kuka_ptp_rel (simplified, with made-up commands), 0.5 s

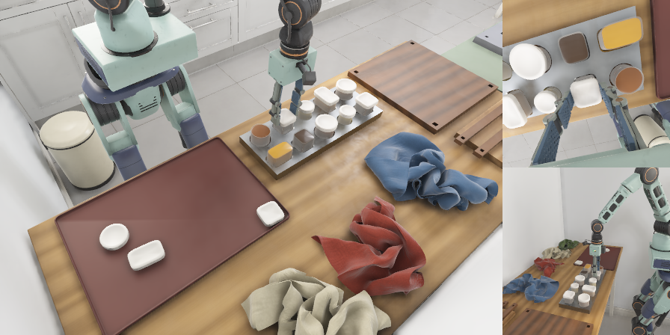R joints -46 32 -18 113 16 38 20, 413 230 75, 0 0 -100, -3 -100 0, 51. Torso joints 399. Base. Camera 868 -256 669, -48 40 -78, 62 79 2

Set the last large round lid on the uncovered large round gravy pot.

PTP_REL {A1 0.03, A2 0.09, A3 0.02, A4 -0.07, A5 0.00, A6 0.01, A7 -0.02}
GRIP(70.4)
